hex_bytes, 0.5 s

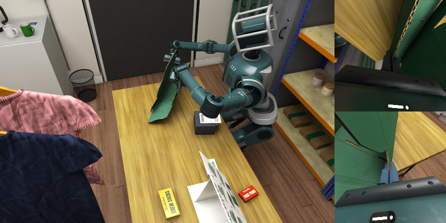R -4 1020 1410, -20 59 -79, -97 -25 6, 2. L 55 935 1160, -1 89 45, -94 -17 30, 2. Base. Camera 1884, -1 70 71, 100 2 0

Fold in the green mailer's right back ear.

78198085784C88EA6AFFC8CD70BA7F8BF82764DFF9800800800
